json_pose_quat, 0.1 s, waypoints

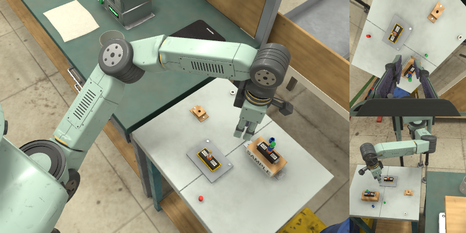R 631 -335 162, -1 0 -100, 95 30 -1, 30. Base. Camera 181 -420 884, 43 30 -85, 59 -81 1
{"arm": {"position": [0.631, -0.335, 0.162], "rotation": [0.006, -0.591, -0.807, 0.003], "gripper": 0.030}, "base": [0.000, 0.000, 0.000]}

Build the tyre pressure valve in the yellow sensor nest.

{"arm": {"position": [0.676, -0.366, 0.152], "rotation": [0.000, -0.465, -0.885, 0.001]}}
